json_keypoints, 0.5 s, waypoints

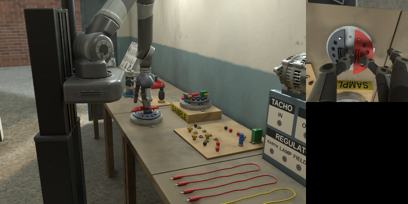R 252 391 886, -1 1 -100, -31 95 1, 11, tips 0 -19 175, 30 95 176, 0 15 178, -30 96 176. Base. Camera 256 -1108 1353, 2 96 -29, 100 -3 -1
{"arm": {"points": [252.3, 389.5, 1006.0, 256.4, 376.5, 885.8, 246.8, 405.7, 886.3], "thumb": [0.0, -18.9, 175.4], "index": [30.3, 94.5, 176.1], "middle": [0.0, 15.2, 177.5], "ring": [-30.3, 96.5, 175.9]}, "base": [0.0, 0.0, 0.000]}

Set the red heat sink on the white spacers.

{"arm": {"points": [252.0, 389.3, 995.0, 254.7, 382.3, 874.8, 248.5, 401.3, 875.2], "thumb": [0.0, -2.0, 167.9], "index": [30.3, 94.3, 176.0], "middle": [0.0, -9.1, 165.8], "ring": [-30.3, 97.0, 175.7]}}
